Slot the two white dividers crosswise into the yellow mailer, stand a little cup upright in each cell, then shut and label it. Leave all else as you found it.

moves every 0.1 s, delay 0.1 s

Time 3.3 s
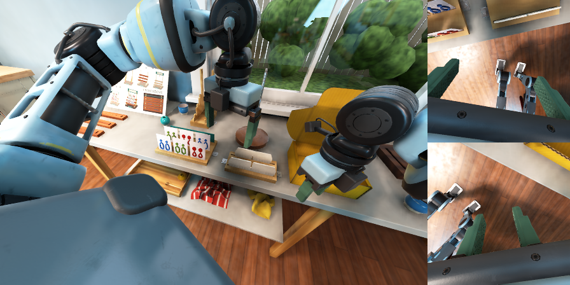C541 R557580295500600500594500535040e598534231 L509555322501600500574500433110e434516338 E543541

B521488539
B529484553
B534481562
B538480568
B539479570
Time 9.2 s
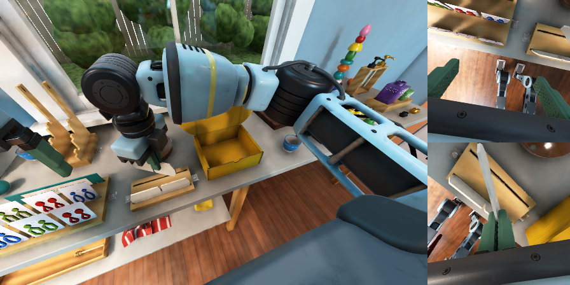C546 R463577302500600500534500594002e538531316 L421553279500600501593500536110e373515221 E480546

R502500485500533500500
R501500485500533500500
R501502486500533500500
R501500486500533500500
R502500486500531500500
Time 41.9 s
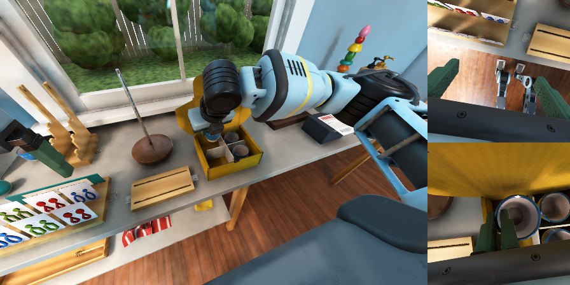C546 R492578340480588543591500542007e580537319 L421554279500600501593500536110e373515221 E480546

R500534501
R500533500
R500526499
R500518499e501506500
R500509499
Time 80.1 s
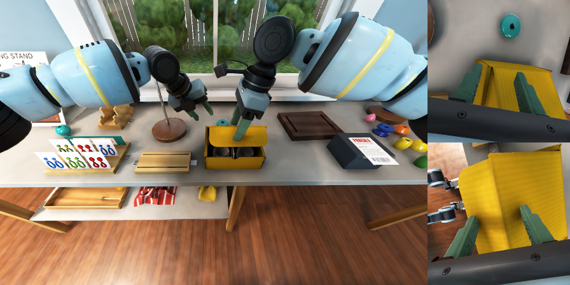C546 R514566328475597495498505600061e593528291 L492574359543586526590456498048e412530292 E500546

L534514510489504496503
L535515507490503496500
L530521504492502497500
L519531501495501498500
L508532498e510515500
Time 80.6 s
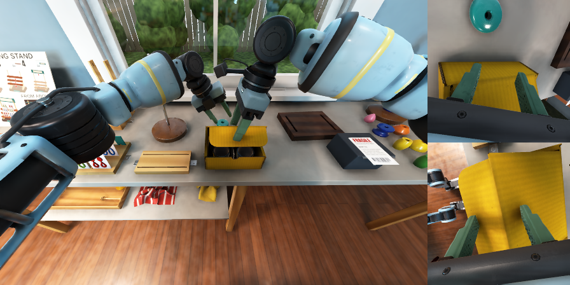C546 R514566328475597495498505600061e593528291 L510583364552586503586448502051e441540297 E500546

L502525495e493510500
L500515494e488506501
hold
hold
hold
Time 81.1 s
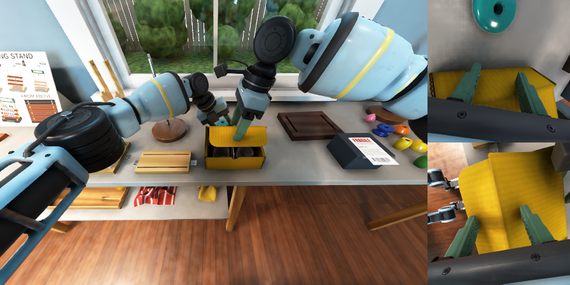C546 R514566328475597495498505600061e593528291 L512594362552585502585448503051e441545297 E500546

L500500500
R500502500502500500500
R500508500513500500500
R500514500524500500493
R500515501527500500500
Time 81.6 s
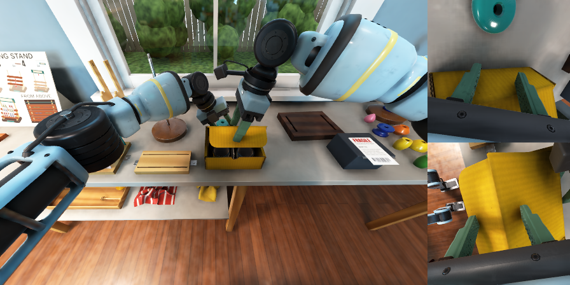C546 R514568328475597503498496600061e595528290 L512594362552585502585448503051e441545296 E500546

R500513504527500500483e517500492
R500512507525500500500
R500511507522500501500
R500510504514500501500
R500509501
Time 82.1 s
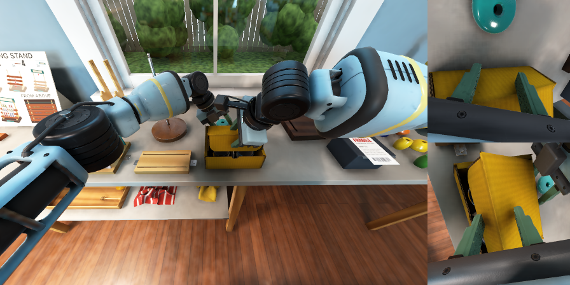C546 R514575330474583549498449586044e604530287 L512594362552585502585448503051e441545297 E500546

R500506501
hold
R501502502500500500497
R501502502500500500496
R501502502500501499509
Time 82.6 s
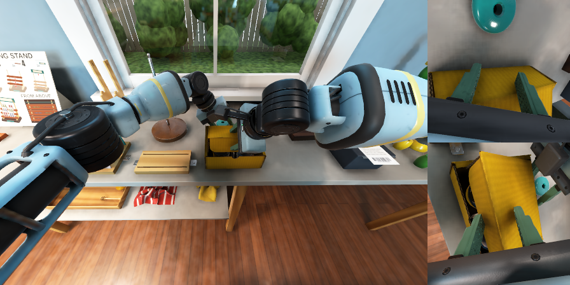C546 R514576329474582551498447585044e604531286 L512594362552585502585448502051e441545297 E500546

hold
hold
R501504500502500500500
R501507499505500500500
R501508499
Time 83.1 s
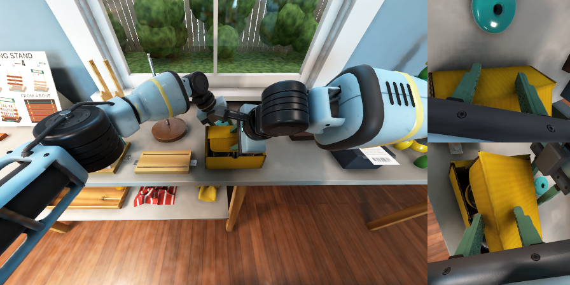C546 R514577329474581553498444583044e605532286 L512594362552585502585448502051e441545297 E500546

R500507499500500500500
R500506499
R500506499
R500506499498500499500
R501505499495500499504
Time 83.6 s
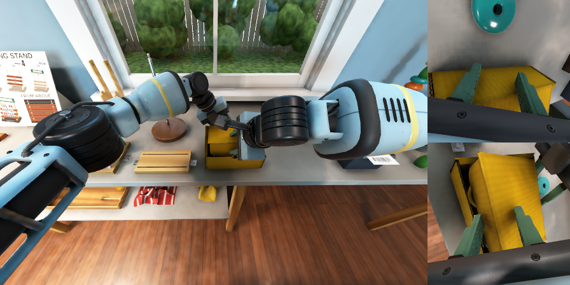C546 R514580328474579555498443582045e605534287 L512594362552585502585448502051e441545297 E500546

R501504499484500499500
R501502499473501499506
R501500498467501499500e486495507
R500499496467500500500
R499502495475499500500
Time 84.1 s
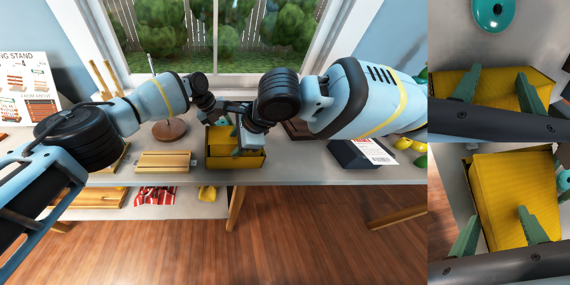C546 R514580327475593527498472596055e601532288 L512594362552585502585448502051e442545297 E500546

R499506495484499500500
R499508495491500500500
hold
hold
R500503498498499500500
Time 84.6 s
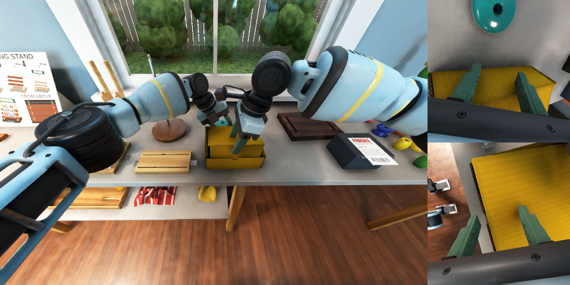C546 R514579327475597505498494600056e597533290 L512595362552585502585448503051e442545297 E500546

R500498501500499500496
R499499502507500500500
R499501502516500500497e509494495
R500503502521500500500
R501503502522500500494
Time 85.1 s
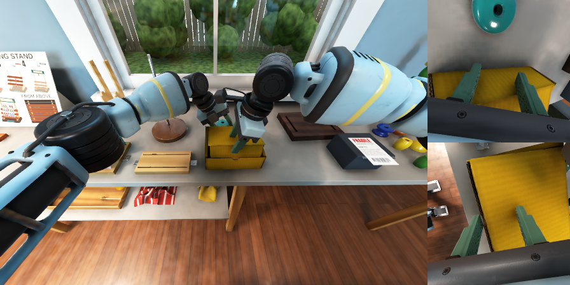C546 R514579327475595516498482598049e599532289 L512594362552585502585448503051e441545296 E500546

R500502503525500500500
R500502504526500501500
R500502503517500501500
R500501502
hold
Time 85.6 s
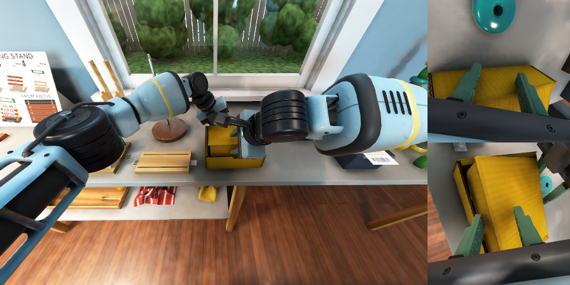C546 R514579328474580553498444583044e605532286 L512594362552585502585448503051e441545297 E500546

hold
hold
hold
R500504501499500500500
R500508500498500500500
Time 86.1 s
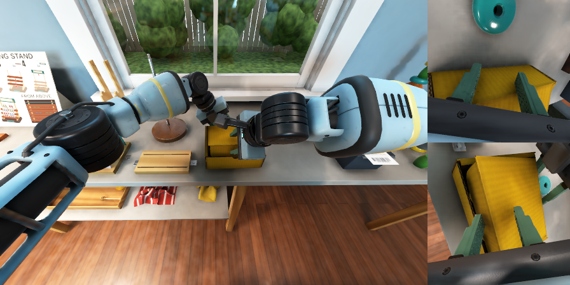C546 R514579328474581553498444583044e605532286 L512594362552585502585448503051e441545297 E500546

R500509500493500500500
R500506501490500500500e495497502
R500503502492500500500
R501502502495500500504
R501502501489501499500
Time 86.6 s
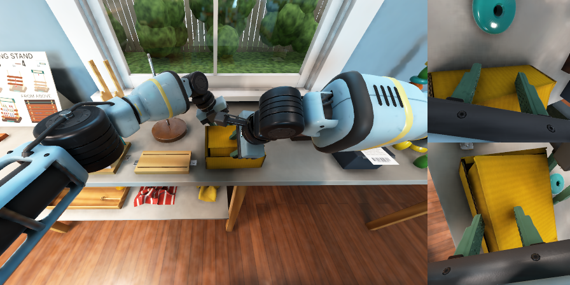C546 R514582327474586543498454589045e604532287 L512594362552585502585448503051e441545297 E500546

R500500499480501499505
R499498497476500500500
R500497495476500500503
R500499495482500500500
R499502496490499500500
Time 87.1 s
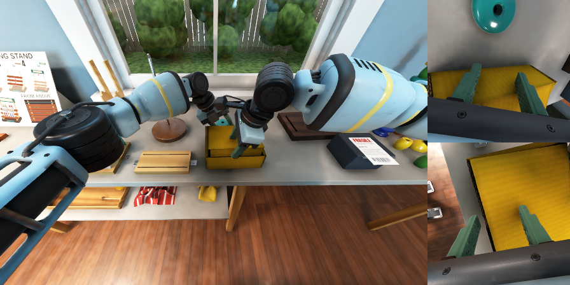C546 R514581326475596514498485599057e599532289 L512594362552585502585448503051e441545296 E500546

R499502497496499500500
R500501498
hold
hold
R500506498
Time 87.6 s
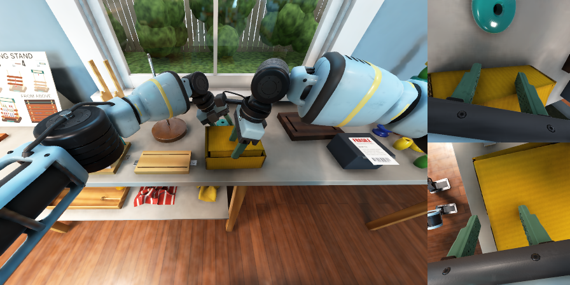C546 R514581325475597505497494600057e598533290 L512594362552585502585448503051e441545296 E500546

R500512497500501500496
R500515496503501500500e505503498
R500514497506500500500e504501498
R500511498506499500500
R500508499504500500500
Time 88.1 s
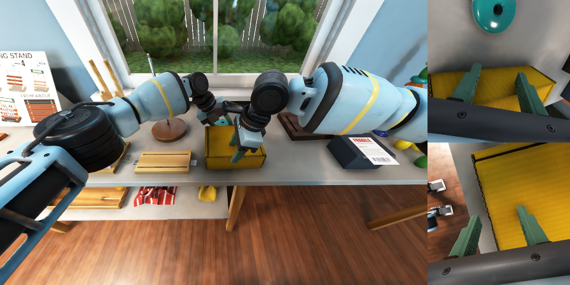C546 R514587324475596510498489599053e599534289 L512594362552585502585448503051e441545296 E500546

hold
hold
hold
hold
R507488499500501499500 L502479504
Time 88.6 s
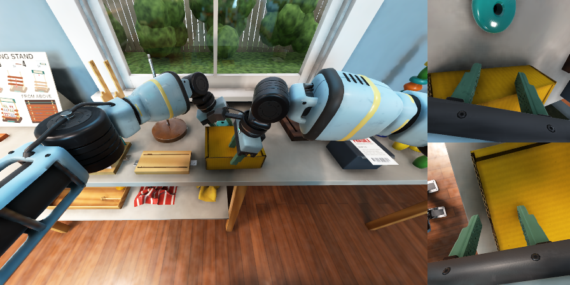C546 R514588324475596514498485599053e600535289 L512595362552585502585448503051e441545297 E500546

R517473498503502498495 L503459508500501500497
R535474497510505498500 L501459505501504501500
R552488495515508496493e544489470 L498472500502509503492
R560496494517509495500 L492481495505519506500
R561495494518510495496 L487485491508528508492
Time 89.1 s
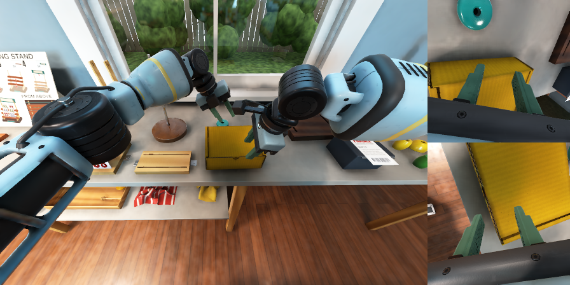C546 R532579323481593532506468595045e618530277 L512578364550587498586450492040e451536295 E500546

R561495493518510495500 L483491487509531509500
R561495493517508495500 L482495485509532509492
R560497491514502496500 L480497485509532509500
R557499489511495498500 L481497486508532509492e485489500
R555501486508488499500 L482498487508532510500
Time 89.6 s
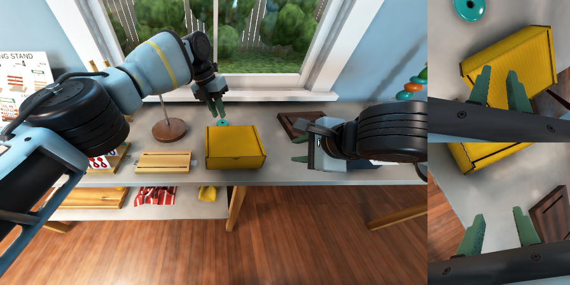C546 R565577319492579560512441580041e640536247 L503574356531595490572470437017e447531295 E500546

R554502484505482499500 L483497487508532510493
R551502485503481500500 L483497488508530509500
R548501487503482500500 L483498489508528508492
R548501487506486499500 L484498490507528508500
R552500487510491499500e494514443 L484497490508530508500e480488498
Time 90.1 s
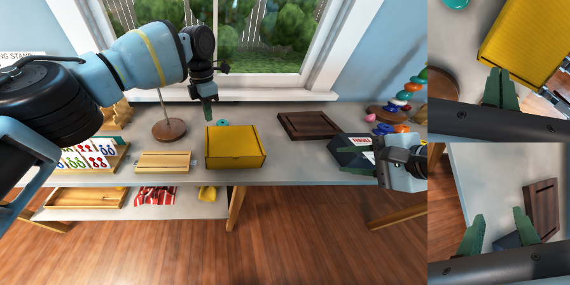C546 R590578312475574562490434575041e647541214 L494573350510599493534490406000e439527296 E500546

R557497488516501499500e488519442 L488497492506523506500
R560494491523513499500e483517440 L494498496502510503500
R563493492527521498500e479518444 L499500499500502501500e501500501
R563491491528523499500e476526453
R545492492521517500500e481526471
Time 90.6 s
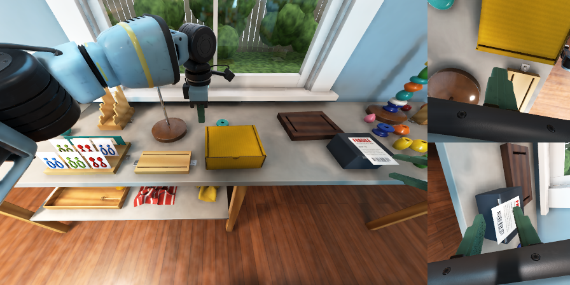C546 R626575305489545589496411545041e638553177 L489572347500600500503500400000e433523295 E500546

R519497496510507500500e490517488
Re497507497
hold
hold
R500500500
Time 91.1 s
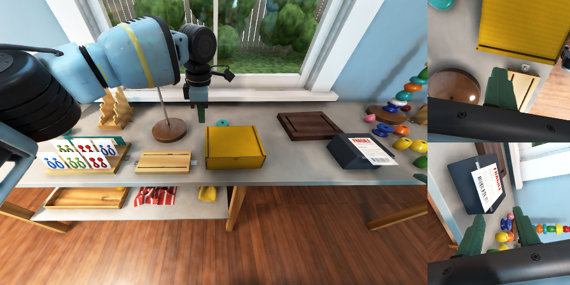C546 R634574304499532595500405532041e635558174 L489572347500600500503500400000e433524295 E500546

R498502502500500500490
R491512509
R485519515500500500491
R485519519
R490515519e507509521
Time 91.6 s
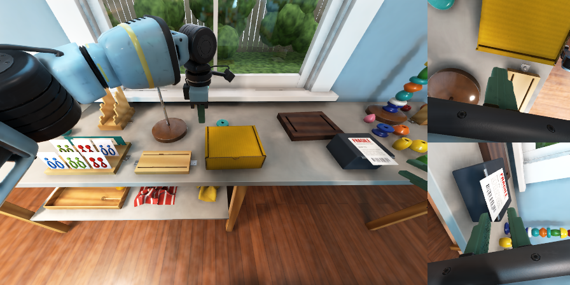C546 R630580308499532595500405532026e636562178 L489572347500600500503500400000e433524295 E500546

R495509520e511496522
R498504519e511492521
R500501512e506496513
hold
hold
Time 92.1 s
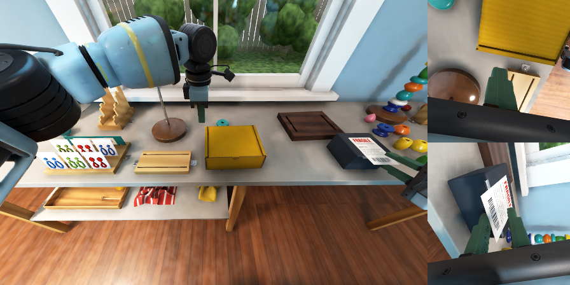C546 R628583317499532595500405532026e640563188 L489572347500600500503500400000e433524295 E500546

R500500499500500500474
R500500500
hold
hold
hold
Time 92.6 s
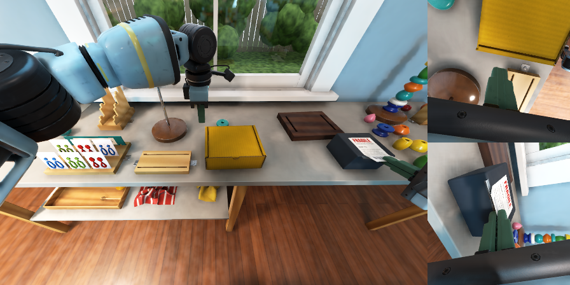C546 R628583317499532595500405532000e640563188 L489572347500600500503500400000e433524295 E500546

hold
R500489498
R500478495e503482496
R500472492499500500500
R499471493
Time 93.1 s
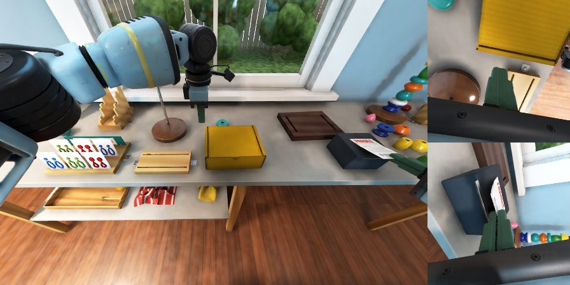C546 R628577315499532595500405532000e640559187 L489572347500600500503500400000e433524295 E500546

R495471495
R488473497500499500500
R473481506499495500500e505496513
R457489515499490500500e509496527
R448493521500488500500
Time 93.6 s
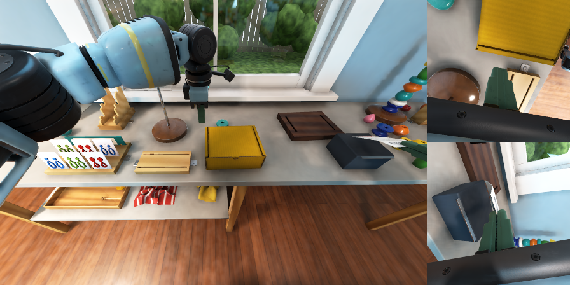C546 R616564317492534594497406534000e643553191 L489572347500600500503500400000e433524295 E500546

R444495522500488500500
R442495522500488500500
R442496520500489500500
R443497518500491500500
R442499515500493500500
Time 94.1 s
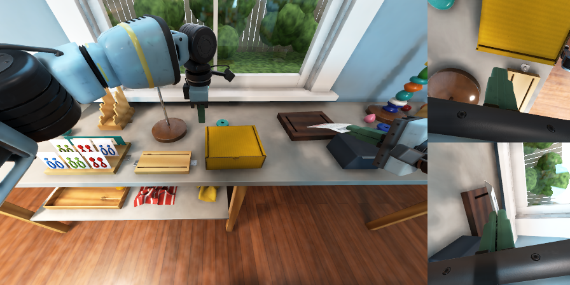C546 R585561327473534590490406532000e647543217 L489572347500600500503500400000e433524295 E500546

R442499512500495500500
R442499511500496500500e488477558
R442500510500496500500e482476560
R442501510500497500500e476478561
R443505508500502500500e466481566
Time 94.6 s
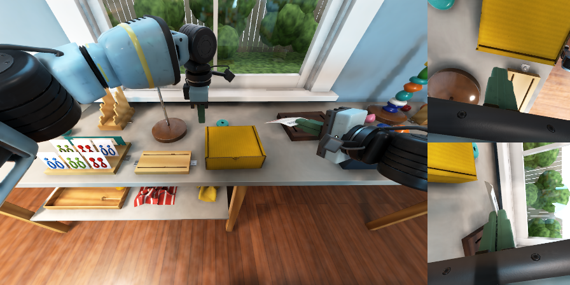C546 R553561333466534587487406532000e639531249 L489572347500600500503500400000e433524295 E500546

R445507505500508500500e455483570
R448509503500513500500
R450512501500516500500
R451514500500518500500e421502562
R451513499500518499500e416504551
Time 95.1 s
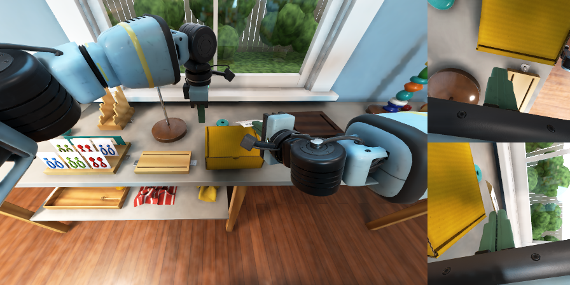C546 R525567335487534593496406534000e606527285 L489572347500600500503500400000e433524295 E500546

R464508498500512499500
R484504498500505500500
hold
hold
R500508500 L510500502
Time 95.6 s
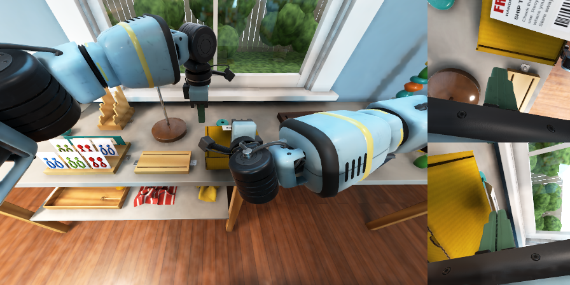C546 R515569334498535594500406535000e590529293 L489572347500600500503500400000e433523295 E500546

R500517499 L519500504
R501521497 L524501504
R501521496 L523500504
R500520494e495511502 L522500504
R500518494e495508502 L521500504
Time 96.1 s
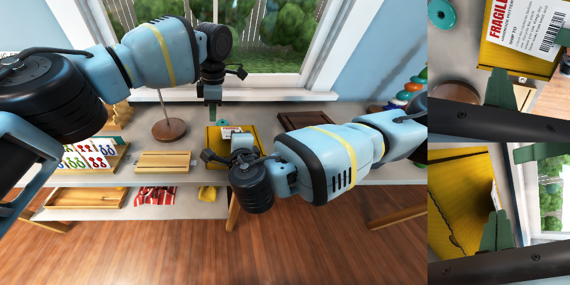C546 R515578333498535594499406535000e589534293 L500572349500600500503500400000e444525295 E500546

R500511496 L514501503
hold
hold
hold
hold
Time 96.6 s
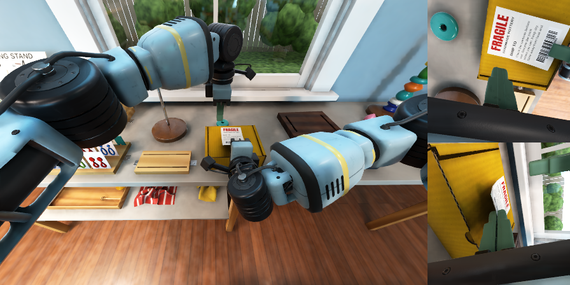C546 R516582331498534594499406534000e588537294 L504572350500600500503500400000e453526294 E500546

L520510500500500490500
L537521501501500481500
L534528501501500482500
L521527500500500488500e494518503
L510524500500500494500e497512502
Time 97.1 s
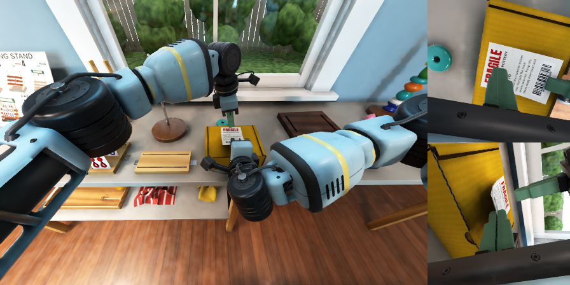C546 R515582331498535594499406535000e588537294 L516581350521598501503500400000e451532295 E500546

L503518500
L501510500500500499500
hold
hold
hold
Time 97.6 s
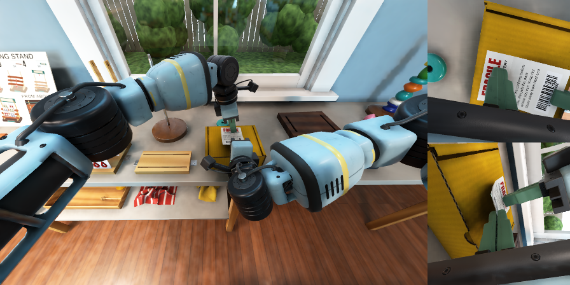C546 R516582332498534594499406534000e588537294 L518586351525597501503500400000e450536296 E500546

R499500499500500500512
R500499498
R500497491
R501496485
R500496481
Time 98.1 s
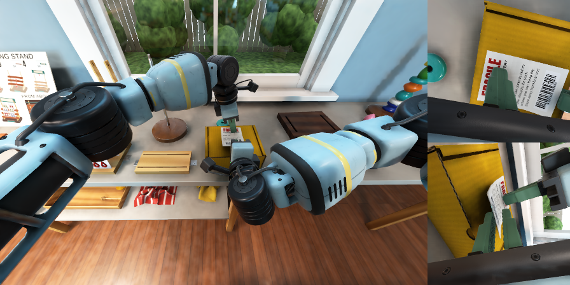C546 R516581329498534594499406534012e588537294 L518586351525597501503500400000e450536296 E500546

R500496478500500500518
R501494474e492499502
R501492473e489499502
R501494483e491499501
hold
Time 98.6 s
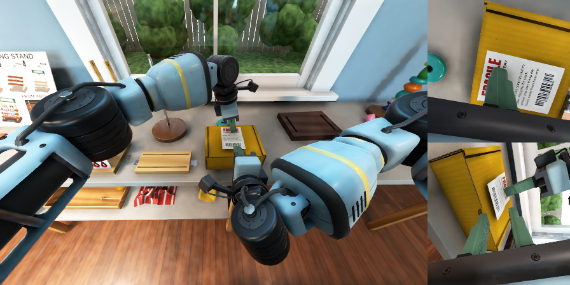C546 R516578316497534594499406534030e585537295 L518586351525597501503500400000e450536296 E500546

R500501501
R500501501
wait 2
R521497509491503500500 L500500500
R541492517482506500500 L500494497
R553489520479507501500e567479469 L501493483500499500500
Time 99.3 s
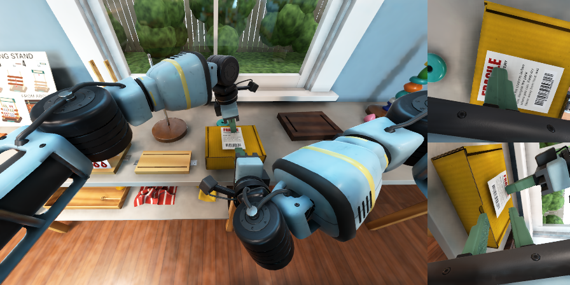C546 R519577316499539592500408539030e589536294 L518585351525597501503500400000e450535296 E500546

R553489518480505501500e563482462 L501496469e473495503
R546491512485501501500e555491461 L498505476e481497502
R539495503489496501500e546496461 L499509492
R537498486485494500500e541497459 L500511499
R534493473481494500500e536493458 L501503500
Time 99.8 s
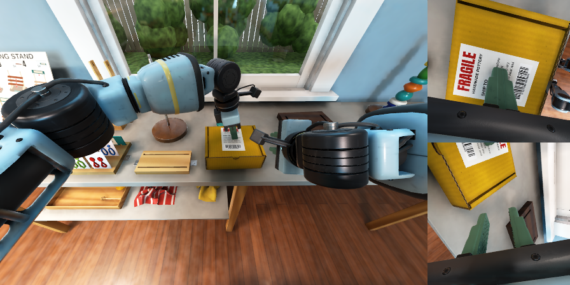C546 R545573324503566575503425566030e620529275 L518586342525597501504500400000e441534296 E500546

R520495479487496500500 L501497500
R506498493495499500500 L501492498
L500492483
L500497469
L500505476
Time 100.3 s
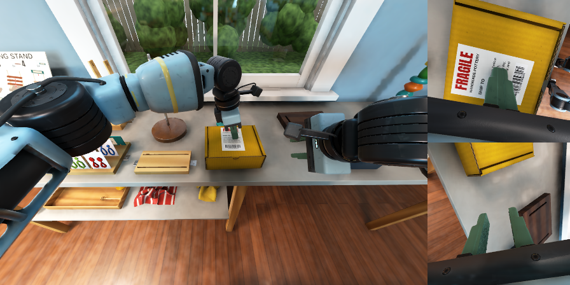C546 R554570316498578562498438578030e630527263 L518584338525597501504500400000e440533296 E500546

L501511491
L500510500
L500504501
hold
hold
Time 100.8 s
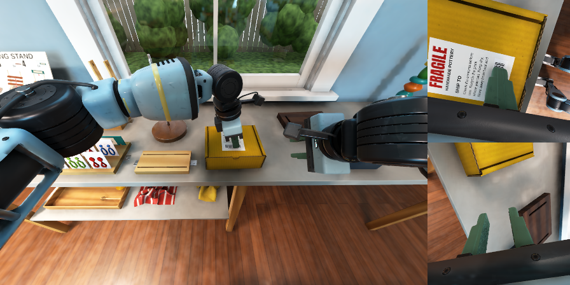C546 R554570316499578562498438578030e630527264 L519586332525597501504500400000e436534297 E500546

L496485499
L490468497500499501510e492481498
L477466493500499500500e476478496
R500500499 L464478488500500500520e461487495
L455486485e453493492
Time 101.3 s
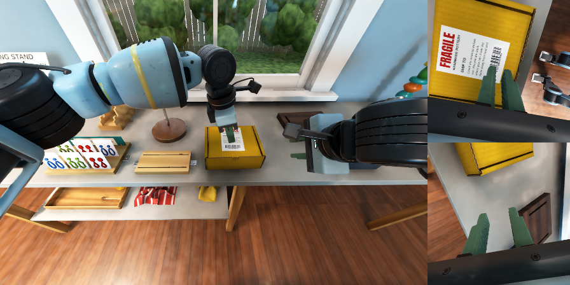C546 R554571316499578562498438578030e629527264 L511576330525597502505500400017e431529296 E500546

L453489484499500500510e452495489
L452489483e453495486
L451490483499501500510e453498483
L451489483e454499480
L455490485e461498480
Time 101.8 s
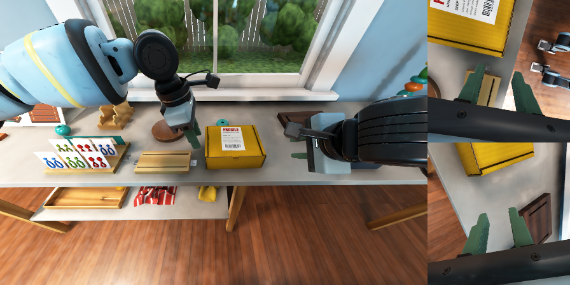C546 R554570316499578562498438578030e630527263 L486569321525597501504500400040e405525288 E500546

L472494490
hold
L500500500
hold
hold
